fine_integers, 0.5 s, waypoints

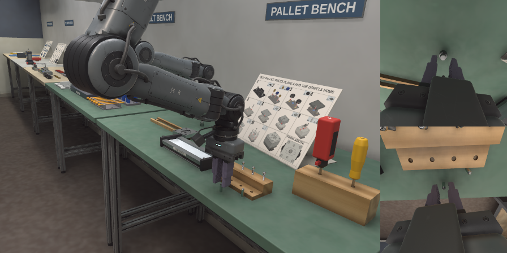R 199 -217 37, 0 0 -100, 15 -99 0, 22. L 541 313 51, 0 0 -100, 13 -99 0, 28. Base. Camera -308 -756 408, 56 77 -29, 81 -58 4
19916,-21742,3681,31310,2395,-72,2153,54126,31259,5142,-31328,-2093,-27,2807,0,0,0

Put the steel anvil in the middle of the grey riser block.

19916,-21742,2881,31292,2376,-79,0,54207,31287,5177,-31404,-2006,-75,2807,-45,-15,0
